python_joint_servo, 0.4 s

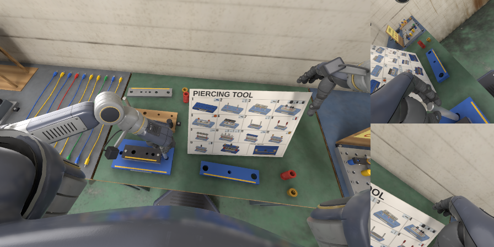R joints 70 64 -54 120 59 -101 27, 432 -300 326, 0 0 -100, 100 0 0, 96, tips 15 -12 123, 21 106 124, 4 106 125, -13 107 122, -28 104 102. L joints 75 68 -111 127 83 -59 -41, 271 114 155, 0 0 -100, 1 100 0, 6, tips 15 -33 124, 25 -52 126, 6 -56 125, -10 -42 56, -22 -42 51. Torso joints 711. Base. Head 8 62. Camera 97 9 693, 46 7 -88, 14 -99 0
right.servo_j([1.220, 1.110, -0.941, 2.091, 1.021, -1.763, 0.472])
right.gripper.move(0.096)
right.move_thumb(0.015, -0.012, 0.123)
right.move_index(0.021, 0.106, 0.124)
right.move_middle(0.004, 0.106, 0.125)
right.move_ring(-0.013, 0.107, 0.122)
right.move_little(-0.028, 0.104, 0.102)
left.servo_j([1.316, 1.180, -1.935, 2.214, 1.451, -1.022, -0.718])
left.gripper.move(0.006)
left.move_thumb(0.015, -0.033, 0.124)
left.move_index(0.025, -0.052, 0.126)
left.move_middle(0.006, -0.056, 0.125)
left.move_ring(-0.010, -0.042, 0.056)
left.move_little(-0.022, -0.042, 0.051)
torso.move(0.711)
base.move(0.000, 0.000, 0.000)
head.move(0.139, 1.081)

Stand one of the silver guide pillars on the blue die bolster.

left.servo_j([1.319, 1.170, -1.945, 2.201, 1.460, -1.017, -0.735])
left.gripper.move(0.000)
left.move_thumb(0.017, -0.049, 0.119)
left.move_index(0.022, -0.044, 0.123)
left.move_middle(0.005, -0.048, 0.121)
left.move_ring(-0.011, -0.042, 0.056)
